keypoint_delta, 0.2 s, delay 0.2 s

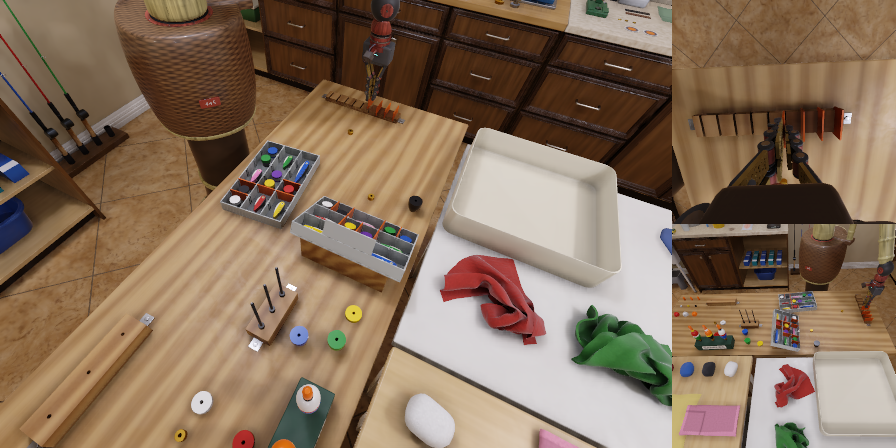R 157 638 1040, 0 100 0, 90 0 -44, 2. Base. Camera 707, 4 81 59, 100 -5 0

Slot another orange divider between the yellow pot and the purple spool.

R459464448506501501495501500 B500500500
